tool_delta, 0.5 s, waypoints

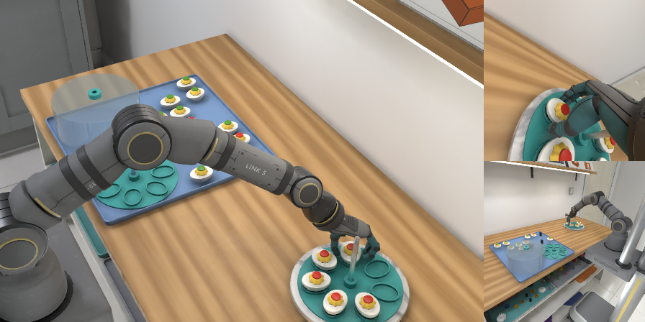R 222 982 897, 3 100 4, 100 -3 -9, 45, tips 13 11 105, 20 68 106, 6 68 105. Base. Camera 1021, 0 64 77, 100 0 0

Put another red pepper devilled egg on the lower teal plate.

R507496461500500499504t500499500i500501500m500501500 B500500500
